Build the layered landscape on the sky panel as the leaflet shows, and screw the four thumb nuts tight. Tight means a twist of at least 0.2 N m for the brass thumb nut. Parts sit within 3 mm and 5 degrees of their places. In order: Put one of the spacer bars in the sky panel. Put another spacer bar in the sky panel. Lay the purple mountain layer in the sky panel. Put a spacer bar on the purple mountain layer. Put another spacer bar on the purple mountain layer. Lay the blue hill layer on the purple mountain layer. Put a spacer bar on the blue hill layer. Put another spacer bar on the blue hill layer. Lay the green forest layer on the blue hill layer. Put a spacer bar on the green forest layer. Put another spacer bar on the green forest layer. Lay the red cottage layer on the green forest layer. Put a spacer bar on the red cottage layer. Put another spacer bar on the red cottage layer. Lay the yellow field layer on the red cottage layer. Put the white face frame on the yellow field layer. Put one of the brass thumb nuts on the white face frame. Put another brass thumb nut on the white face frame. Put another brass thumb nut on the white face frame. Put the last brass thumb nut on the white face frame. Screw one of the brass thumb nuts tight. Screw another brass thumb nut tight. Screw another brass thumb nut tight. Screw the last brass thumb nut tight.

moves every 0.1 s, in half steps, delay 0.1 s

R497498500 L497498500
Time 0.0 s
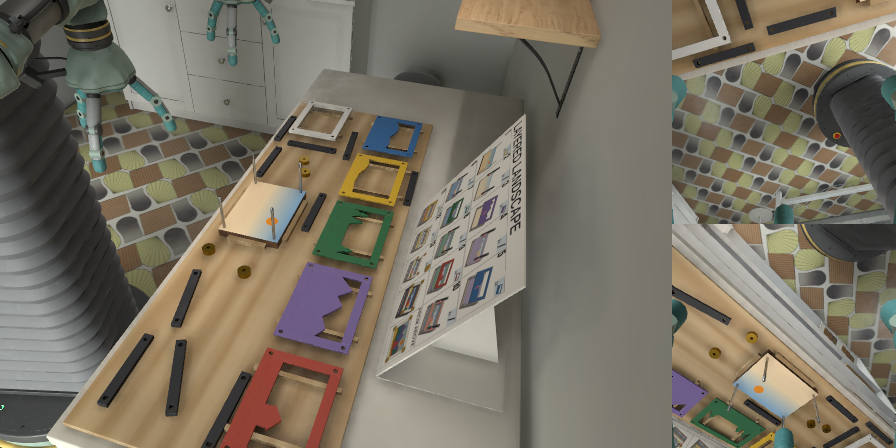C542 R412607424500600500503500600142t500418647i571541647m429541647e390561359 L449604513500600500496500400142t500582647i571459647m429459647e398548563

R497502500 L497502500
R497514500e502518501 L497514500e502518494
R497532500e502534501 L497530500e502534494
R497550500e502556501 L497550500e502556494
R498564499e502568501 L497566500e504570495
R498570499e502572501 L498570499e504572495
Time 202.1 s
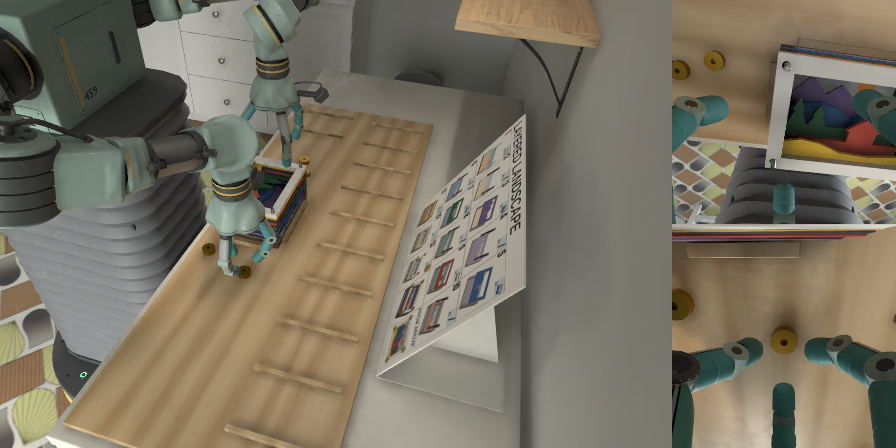C542 R459659405500600500568500427036t500474646i522513646m478513646e414579356 L473635468500600500547500412090t500560647i543476647m457475647e479576540

L532522598500408500500t500491500i489506500m510506500
L532530598500408500500t500491500i489506500m511506500
L533542596500412500500t500490500i489506500m511506500
L529554591500416500500t500489500i494503500m510506500
L527564578500428500500t500488500i495503500m505503500
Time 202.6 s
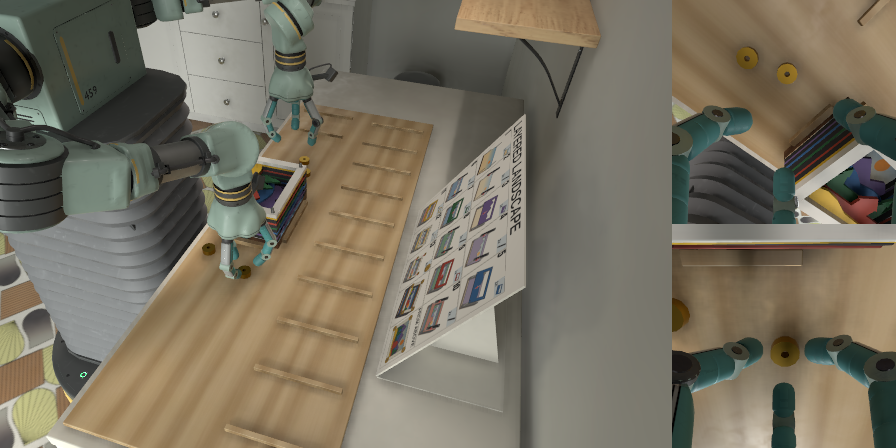C542 R459660406500600500568500427036t500474646i522513646m478513646e414579356 L479641486500600500589499454056t500545647i527484647m472484647e476584558

L521568563500440500500t500487500i496502500m504502500
L513568544500458500500t500487500m502501500
L507564529500472500500t500496498i494503498m506503498
L503556515t500496500i499500500m501500500
L501546508t500498500
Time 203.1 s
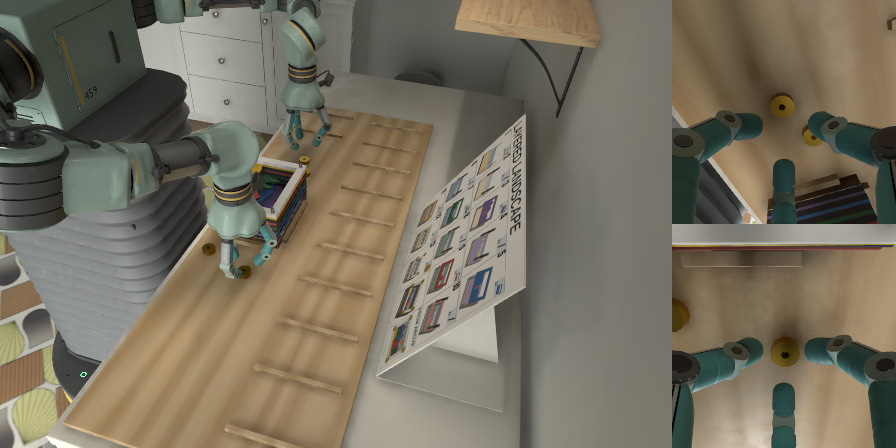C542 R460660406500600500568500427036t500474646i522513646m478513646e414580356 L483654496500600499599500486035t500529646i521488646m479488646e473593566

L499534504501498498500m498499501
L499522502i501500500
hold
hold
hold
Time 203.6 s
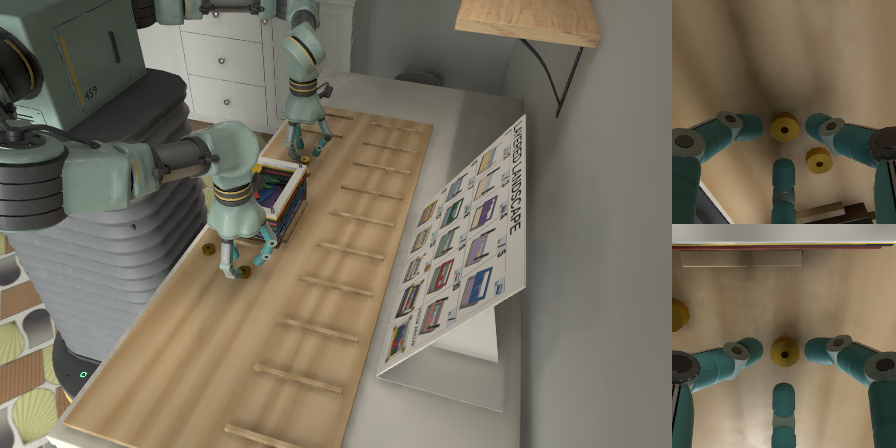C542 R460660406500600500568500427036t500474646i522513646m478513646e414579356 L483660497500600500599500488036t500527647i522487647m478487647e473596566

hold
hold
L497498500
R498498499
R497498497 L497498497
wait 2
L497498500
hold
